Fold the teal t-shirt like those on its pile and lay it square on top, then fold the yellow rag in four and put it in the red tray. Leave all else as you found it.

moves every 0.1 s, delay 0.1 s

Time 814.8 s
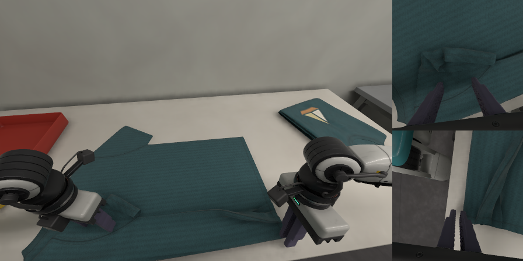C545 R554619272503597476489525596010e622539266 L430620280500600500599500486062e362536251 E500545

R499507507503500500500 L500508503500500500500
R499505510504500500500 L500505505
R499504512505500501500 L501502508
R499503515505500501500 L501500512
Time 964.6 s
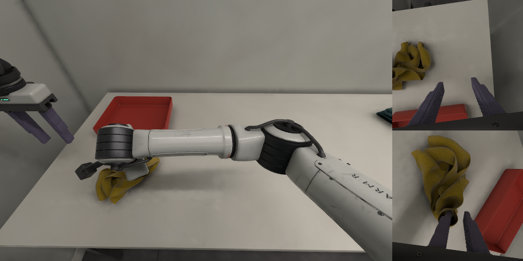C545 R447610329480585550459447574026e535556297 L392586327500600500400500499061e366536259 E500545

R497513509
R498510507
R498507504
hold
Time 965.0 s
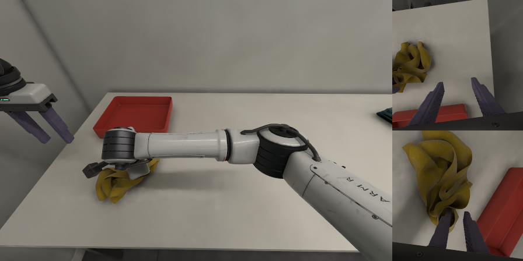C545 R446614332480584550459447574026e534558297 L392586327500600500400500499061e366535259 E500545

hold
hold
hold
R502502502
R503504502
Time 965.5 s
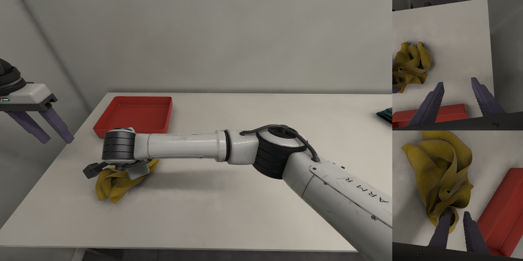C545 R446615332480584550459447574026e534558297 L392586328500600500400500499061e366536259 E500545

R504505502
R504505502
hold
hold
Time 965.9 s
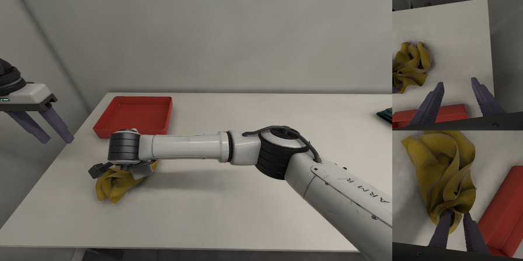C545 R447616333480584550460447574026e536559297 L392586327500600500400500499061e366536259 E500545

hold
R500500501500500500492
hold
hold
hold
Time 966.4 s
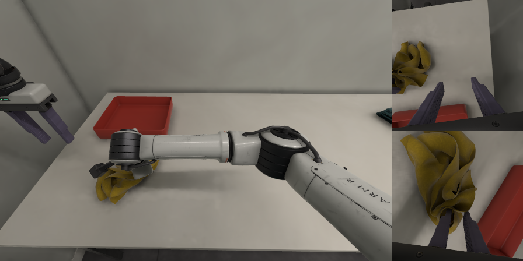C545 R447616333480584550459447574020e536559297 L392586327500600500400500499061e366536259 E500545

hold
hold
R500500500500500500492
hold
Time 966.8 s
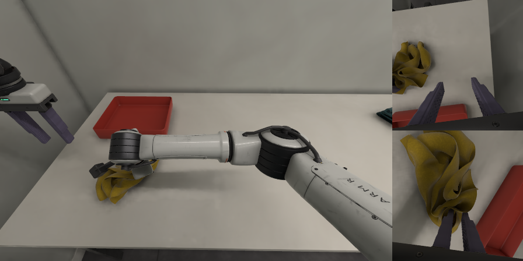C545 R447616333480584550460447574010e536559297 L392586327500600500400500499061e366536259 E500545

hold
hold
R500500500500500500495
R500500500500500500495
hold
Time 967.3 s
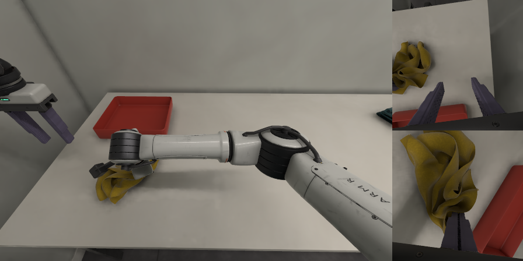C545 R447616333480584550460447574002e536559297 L392586327500600500400500499061e366536259 E500545

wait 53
R502498499
R504496499
R507493500
R510490499
R513488499
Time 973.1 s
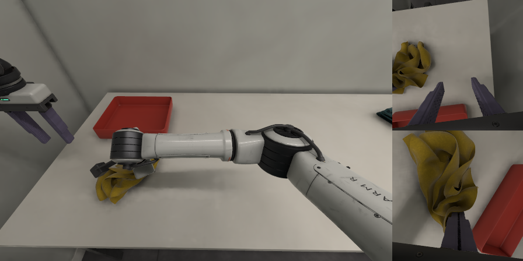C545 R450614333480584550460447574002e539557298 L392586327500600500400500499061e366536259 E500545

R514487499e515499503
R516485500
R516485499500500500500
R516485499
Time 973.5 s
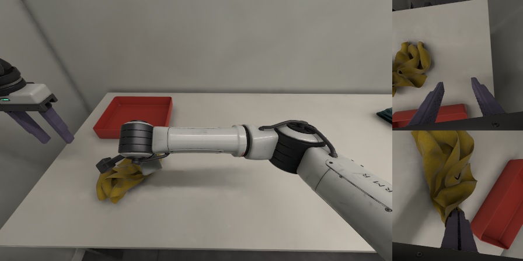C545 R456608332480584550460446574002e546556300 L392586328500600500400500499061e366536259 E500545

R515486499
R514487499
R511489500
R508492500
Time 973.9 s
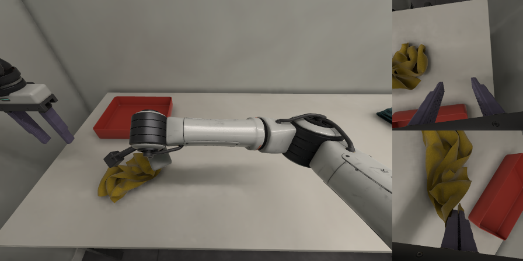C545 R462602332479584550460446574002e551553301 L392586327500600500400500499061e366536259 E500545

R505496499
R503498500
hold
hold
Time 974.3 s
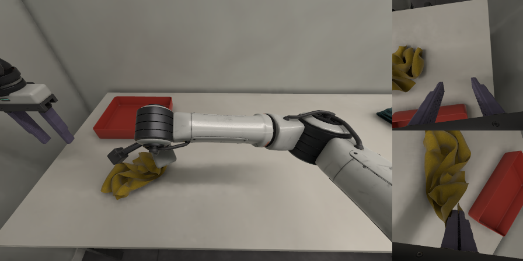C545 R464600332480584550460447574002e553553301 L392586327500600500400500499061e366536259 E500545

hold
hold
R502500500497501502500
R506500500494501504500
R511501501493501504500
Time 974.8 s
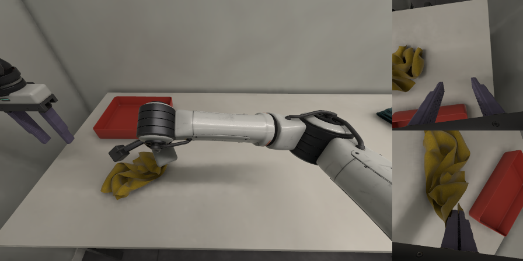C545 R466600332477586545462449578002e555553301 L392586327500600500400500499061e366536259 E500545

R515500503493502504500
R519499504493502504500
R523499505493501504500
R526499506493501504500
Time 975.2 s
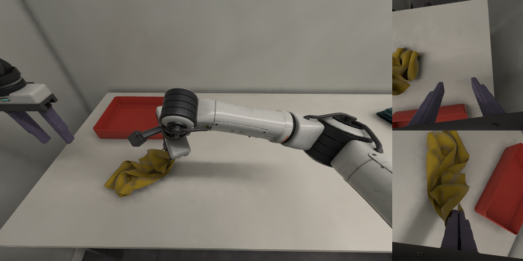C545 R474600334473589537466455583002e565555300 L392586328500600500400500499061e366536259 E500545

R527499506493502504500
R527499506493502504500
R527499506493502504500
R526499506493502504500
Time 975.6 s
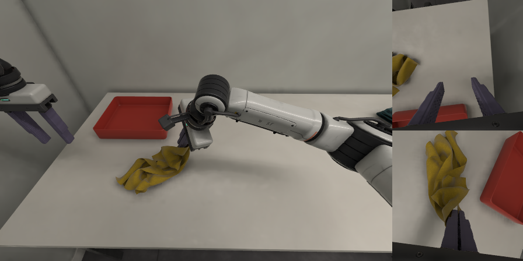C545 R486599336469590529472462588002e577556297 L392586327500600500400500499061e366536259 E500545

R524499505493502504500
R521499504492501504500
R517499504492501504500
R512500502493502504500
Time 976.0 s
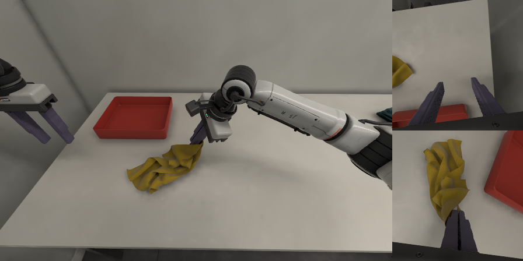C545 R495599338463591519476471593002e585557294 L392586327500600500400500499061e366536259 E500545

R507500500494502504500
R503500500496501502500
hold
hold
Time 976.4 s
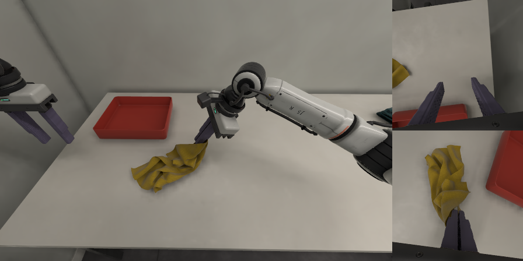C545 R497599338460591514478476595002e587557293 L392586327500600500400500499061e366536259 E500545

hold
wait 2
R500500500497507501500 L501500500500495500497
R500500500493514501500 L503500500500490500500
R501500500492517502500 L505501500500488500500
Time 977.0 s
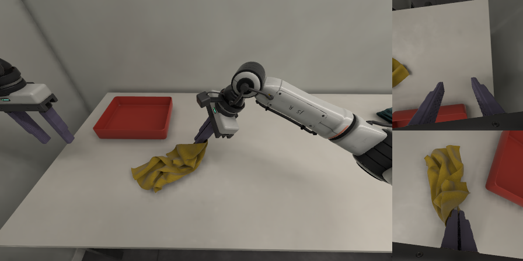C545 R497599338461591514485479597002e586557294 L392586328500600500400500494061e366536259 E500545

R501500500492517502500 L507501501500487500500
R502501500492517501500 L509501501500487500500
R501500501493517501500 L511501501500488500497
R501500501493516502500 L512501501500488500500
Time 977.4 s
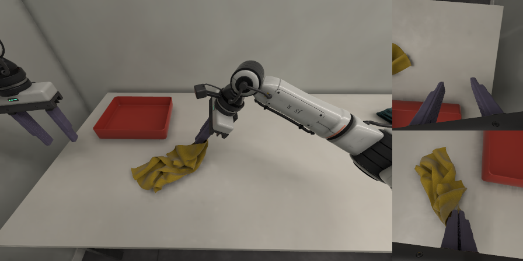C545 R497599338462592513511491599002e585558294 L395587328500600500403500475055e366536261 E500545

R501500500492516502500 L514501502500488499500
R501500500492517501500 L515502502500488499500
R501500501492517501500 L516502502500488500497
R501500501493516502500 L518502501500487500500
